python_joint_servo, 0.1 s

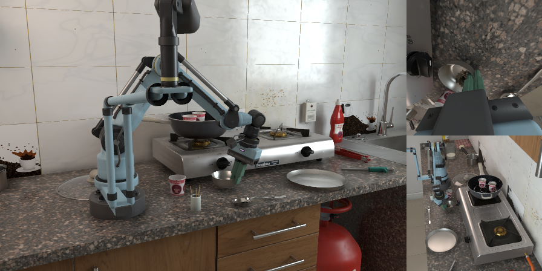R joints 7 37 131 8 104 -38, 386 -17 851, -23 17 -96, 50 -82 -27, 5. Camera -222 -1024 1245, 43 88 -21, 90 -44 0
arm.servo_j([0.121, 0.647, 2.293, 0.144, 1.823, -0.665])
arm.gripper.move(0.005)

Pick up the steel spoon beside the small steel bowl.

arm.servo_j([0.097, 0.666, 2.301, 0.132, 1.834, -0.639])
arm.gripper.move(0.000)
